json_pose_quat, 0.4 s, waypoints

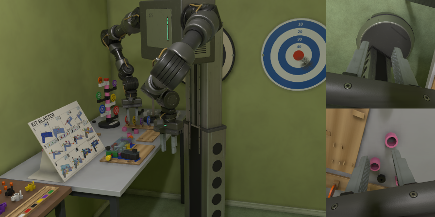R 62 -447 112, -1 0 -100, 96 -27 -1, 36. L 250 250 181, 0 0 -100, 42 -91 0, 37. Base. Camera 992 1447 716, -50 -83 -25, -85 52 -3
{"right": {"position": [0.062, -0.447, 0.112], "rotation": [0.002, -0.798, -0.603, 0.003], "gripper": 0.036}, "left": {"position": [0.250, 0.250, 0.181], "rotation": [0.001, -0.976, -0.216, 0.002], "gripper": 0.037}, "base": [0.000, 0.000, 0.000]}

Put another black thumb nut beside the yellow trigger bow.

{"right": {"position": [0.013, -0.548, 0.090], "rotation": [0.004, -0.816, -0.578, 0.000]}}
